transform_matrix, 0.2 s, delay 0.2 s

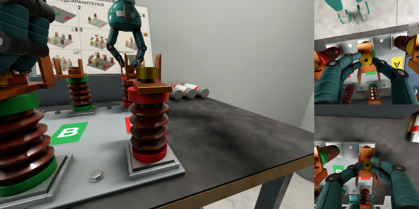R 572 -147 154, 1 -1 -100, -9 -100 1, 17, tips 0 -17 145, 12 16 146, -12 17 146. L 351 39 152, 0 1 -100, 37 93 1, 22, tips 0 21 146, 12 -19 146, -12 -18 147. Base. Camera 180 -43 142, 85 -44 -29, -46 -89 0
right matrix: 0.996 -0.090 0.006 0.572 -0.090 -0.996 -0.012 -0.147 0.007 0.011 -1.000 0.154; gripper: 0.017; thumb: 0.000 -0.017 0.145; index: 0.012 0.016 0.146; middle: -0.012 0.017 0.146
left matrix: -0.927 0.374 -0.005 0.351 0.374 0.927 0.007 0.039 0.007 0.005 -1.000 0.152; gripper: 0.022; thumb: 0.000 0.021 0.146; index: 0.012 -0.019 0.146; middle: -0.012 -0.018 0.147
base: 0.000 0.000 0.000

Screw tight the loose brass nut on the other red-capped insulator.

right matrix: 0.991 -0.133 0.009 0.572 -0.133 -0.991 -0.006 -0.147 0.010 0.005 -1.000 0.154; gripper: 0.001; thumb: 0.000 -0.011 0.143; index: 0.012 0.011 0.144; middle: -0.012 0.012 0.145
left matrix: -0.943 0.333 -0.005 0.350 0.333 0.943 0.007 0.039 0.007 0.005 -1.000 0.151; gripper: 0.004; thumb: 0.000 0.011 0.142; index: 0.012 -0.013 0.144; middle: -0.012 -0.011 0.145
